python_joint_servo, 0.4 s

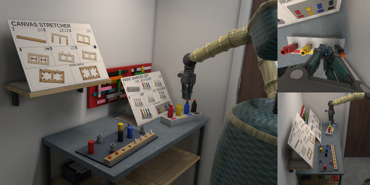R joints 148 30 -4 82 -26 -64 12, 776 -561 955, -1 0 -100, -34 -94 0, 11. Torso joints 467. Base. Camera -167 715 1368, 71 -65 -25, -66 -75 5
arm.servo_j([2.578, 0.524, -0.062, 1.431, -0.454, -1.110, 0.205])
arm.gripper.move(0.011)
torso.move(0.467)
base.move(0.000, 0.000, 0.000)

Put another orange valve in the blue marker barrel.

arm.servo_j([2.570, 0.526, -0.063, 1.435, -0.454, -1.097, 0.205])
arm.gripper.move(0.000)
